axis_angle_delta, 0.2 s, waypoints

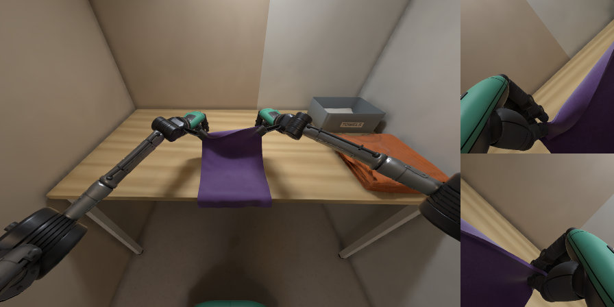R 703 -121 154, 48 17 -86, 81 29 51, 0, tips 15 44 124, 22 52 126, 3 49 126, -12 46 122, -27 48 109. L 699 109 143, 47 -17 -87, -81 31 -50, 0, tips 15 -39 125, 22 -55 127, 3 -49 127, -13 -47 122, -28 -49 109. Base. Head 0 34. Camera 143 0 505, 75 0 -66, 0 -100 0

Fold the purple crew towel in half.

right position: 0.5 0.0 -0.3; rotation: 0.00 -0.70 -0.72 0.7; thumb: 0.6 4.0 -2.6; index: -0.4 -2.7 -1.4; middle: 0.2 -1.3 -0.8; ring: 0.0 0.1 0.0; little: 0.0 0.1 0.0
left position: 0.5 0.0 -0.3; rotation: -0.03 -1.00 0.02 0.9; thumb: 0.7 -4.4 -2.7; index: -0.3 2.8 -1.5; middle: 0.3 1.5 -1.0; little: 0.0 0.0 0.0
base: 0.0 0.0 0.0
